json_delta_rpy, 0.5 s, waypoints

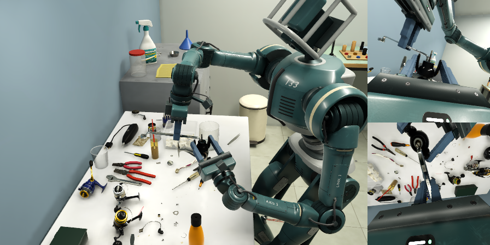R 506 46 1036, 13 -3 -99, 27 96 1, 12. L 426 70 1008, 23 -88 43, -97 -21 9, 56. Base. Camera 691 967 1609, -19 -85 -49, -97 23 -2

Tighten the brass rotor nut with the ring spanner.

{"right": {"position": {"x": 0.2, "y": -5.2, "z": -11.1}, "rotation": {"roll": 1.2, "pitch": 6.9, "yaw": -3.0}, "grip": 0.00}, "left": {"position": {"x": -1.1, "y": 0.7, "z": 0.6}, "rotation": {"roll": -0.1, "pitch": -0.1, "yaw": -0.1}, "grip": 0.42}, "base": {"forward": 0.1, "left": 0.0, "turn_left": 0.0}}
